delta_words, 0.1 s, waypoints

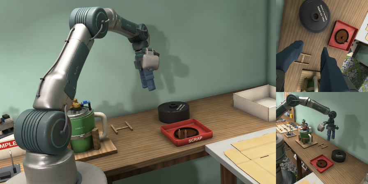R 11 490 1546, 16 98 -10, 36 -15 -92, 55. Camera 681, -3 31 95, 100 10 0

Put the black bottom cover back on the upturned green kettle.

R right 92 down 59 away 54 tipaway 1 tipright 1
